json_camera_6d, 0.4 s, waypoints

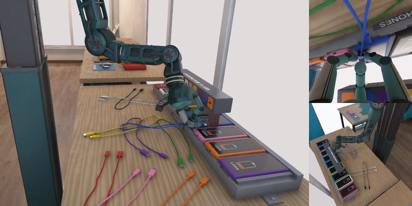R 159 62 817, 60 74 31, 50 -65 57, 21, tips 0 -16 148, 16 9 153, 19 -11 99. Base. Camera 412, 4 -93 -36
{"arm": {"position": [0.159, 0.062, 0.817], "rotation": [-0.618, 0.185, 0.764, 0.504, -0.652, 0.566], "gripper": 0.021, "thumb": [0.000, -0.016, 0.148], "index": [0.016, 0.009, 0.153], "middle": [0.019, -0.011, 0.099]}, "base": [0.000, 0.000, 0.000]}

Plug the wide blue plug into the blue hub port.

{"arm": {"position": [0.159, 0.061, 0.816], "rotation": [-0.618, 0.185, 0.764, 0.505, -0.652, 0.566], "gripper": 0.004, "thumb": [0.000, 0.001, 0.142], "index": [0.015, 0.008, 0.153], "middle": [0.019, -0.011, 0.099]}, "base": [0.000, 0.000, 0.000]}
